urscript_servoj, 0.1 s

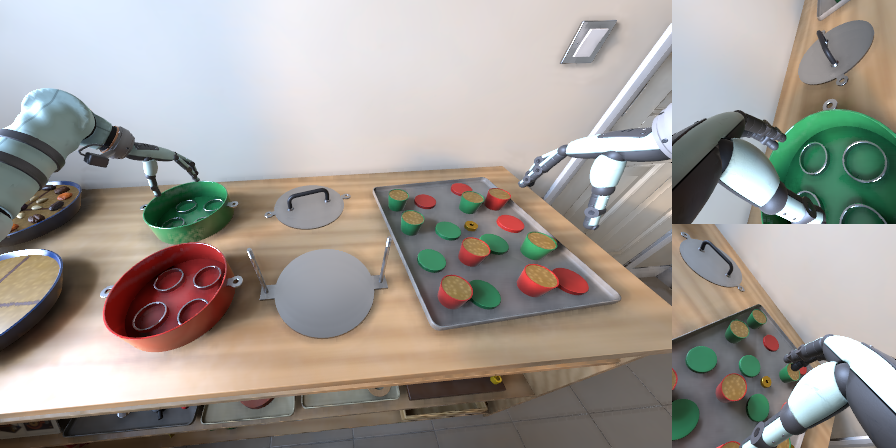R joints 86 97 -43 116 122 -88 55, 499 -286 214, 0 0 -100, 95 31 0, 81, tips 13 -10 103, 18 89 104, 3 90 105. L joints 83 69 -44 48 130 -91 -17, 664 430 112, 0 0 -100, -77 64 0, 76, tips 13 4 104, 18 -84 106, 3 -84 105. Torso joints 154. Base. Head 4 29. Camera 214 6 420, 73 6 -68, 7 -100 -2
servoj([1.5065, 1.6903, -0.7506, 2.0281, 2.1326, -1.5306, 0.9586]) # right
rq_move(0) # right
set_thumb([0.013, -0.010, 0.103]) # right
set_index([0.018, 0.089, 0.104]) # right
set_middle([0.003, 0.090, 0.105]) # right
servoj([1.4431, 1.2046, -0.7698, 0.8314, 2.2731, -1.5962, -0.2952]) # left
rq_move(15) # left
set_thumb([0.013, 0.004, 0.104]) # left
set_index([0.018, -0.084, 0.106]) # left
set_middle([0.003, -0.084, 0.105]) # left
set_torso([0.154])
set_base([0.000, 0.000, 0.0000])
set_head([0.0682, 0.5037])

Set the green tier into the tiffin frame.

servoj([1.5074, 1.6902, -0.7504, 2.0277, 2.1335, -1.5318, 0.9590]) # right
servoj([1.3779, 1.2016, -0.8073, 0.8543, 2.2730, -1.4884, -0.3621]) # left
rq_move(16) # left
set_thumb([0.013, 0.005, 0.104]) # left
set_head([0.0684, 0.5057])
